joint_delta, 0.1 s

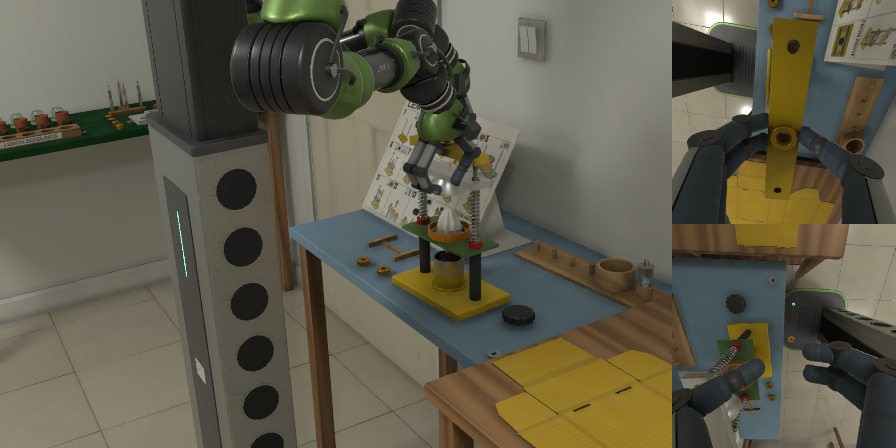R joints -35 -48 135 -22 -53 -144, 222 -160 282, 0 1 -100, -99 -13 0, 34, tips 0 -26 129, 12 25 130, -12 25 130. L joints -52 -12 119 -31 -84 -127, 329 -14 304, -3 -1 -100, 100 7 -3, 25, tips 0 21 144, 12 -21 146, -12 -21 146. Torso joints 837. Base. Camera -492 -1212 732, 41 84 -37, 89 -46 -7

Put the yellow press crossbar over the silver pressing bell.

R499500500499500501501t500500499i500500500m500500500 L500498492500508505485t500470487i500528487m500528487 B500500500
